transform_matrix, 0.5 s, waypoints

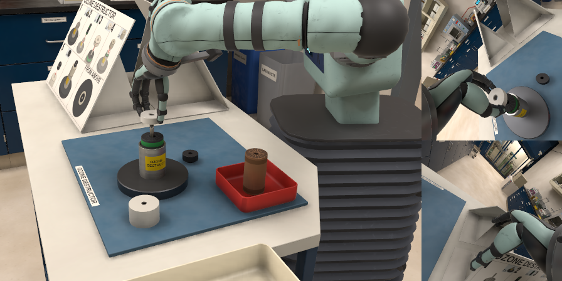R 468 31 1114, 0 0 -100, 100 0 0, 81, tips 13 -10 103, 18 89 104, 3 90 105. L 506 359 1016, 0 0 -100, -60 80 0, 36, tips 13 -13 105, 18 -62 105, 3 -62 105. Base. Camera 456 1151 1341, -7 -90 -43, -100 6 3
right matrix: 0.000 1.000 -0.002 0.468 1.000 0.000 -0.001 0.031 -0.001 -0.002 -1.000 1.114; gripper: 0.081; thumb: 0.013 -0.010 0.103; index: 0.018 0.089 0.104; middle: 0.003 0.090 0.105
left matrix: -0.797 -0.604 -0.004 0.506 -0.604 0.797 -0.001 0.359 0.004 0.001 -1.000 1.016; gripper: 0.036; thumb: 0.013 -0.013 0.105; index: 0.018 -0.062 0.105; middle: 0.003 -0.062 0.105
base: 0.000 0.000 0.000

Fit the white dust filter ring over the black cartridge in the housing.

right matrix: 0.000 1.000 -0.001 0.468 1.000 0.000 -0.001 0.031 -0.001 -0.001 -1.000 1.114
left matrix: -0.799 -0.602 -0.005 0.506 -0.602 0.799 -0.001 0.358 0.004 0.002 -1.000 0.991; gripper: 0.021; thumb: 0.013 -0.022 0.104; index: 0.018 -0.057 0.105; middle: 0.003 -0.058 0.105
